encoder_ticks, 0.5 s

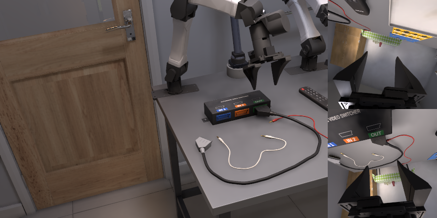R joints 46 13 90 53 110 37, 361 -35 133, 52 5 -86, -9 100 0, 75. L joints -8 -43 155 3 76 -1, 351 298 120, 90 -13 -41, 10 99 -8, 75. Camera 1347 -478 707, -85 8 -52, 16 98 -11
2573,2193,3067,2652,3297,2464,75,1961,1562,3812,2079,2910,2033,75

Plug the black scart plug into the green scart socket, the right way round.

done
